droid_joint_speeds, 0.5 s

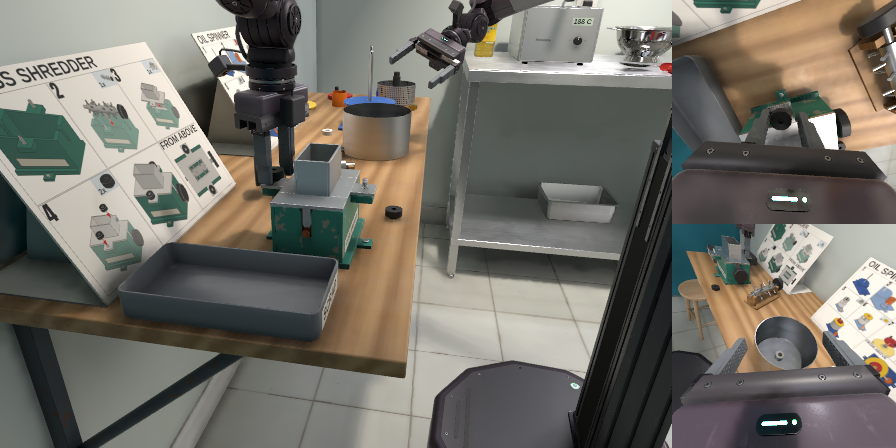R joints -20 32 21 82 -72 15 154, 398 -308 185, 54 74 -41, 84 -42 35, 110. L joints 37 27 -41 58 -74 -46 -102, 521 234 108, 1 0 -100, -27 -96 0, 40. Torso joints 946. Base. Camera 247 871 351, 25 -87 -43, -96 -28 1

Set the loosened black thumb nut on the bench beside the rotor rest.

[0.00, 0.00, 0.00, 0.00, 0.00, 0.00, 0.00, 0.00, 0.00, 0.00, 0.00, 0.01, 0.00, 0.00, 0.00, 0.86, 0.000, 0.000, 0.000, 0.002]
